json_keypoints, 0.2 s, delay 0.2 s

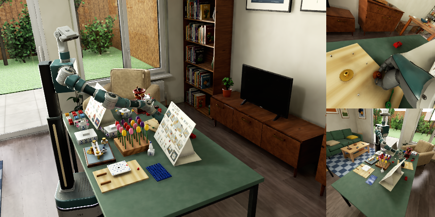R 735 -123 788, 17 21 -96, 82 -57 2, 12, tips 15 28 124, 16 66 125, 6 43 75, -10 40 66, -21 39 59. Base. Camera 418 -2178 1787, 14 91 -38, 98 -17 -4
{"arm": {"points": [714.4, -148.2, 903.1, 722.2, -113.8, 787.3, 748.2, -132.1, 788.0], "thumb": [15.1, 27.7, 124.5], "index": [15.5, 65.5, 125.0], "middle": [6.3, 43.4, 74.6], "ring": [-9.7, 40.3, 65.9], "little": [-21.4, 39.0, 59.4]}, "base": [0.0, 0.0, 0.000]}

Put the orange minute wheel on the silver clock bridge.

{"arm": {"points": [715.0, -148.3, 903.1, 724.9, -115.4, 787.3, 746.9, -130.8, 787.9], "thumb": [15.1, 32.7, 124.5], "index": [15.5, 63.5, 125.0], "middle": [6.3, 43.5, 74.7], "ring": [-9.8, 40.3, 66.2], "little": [-21.1, 39.1, 59.3]}}
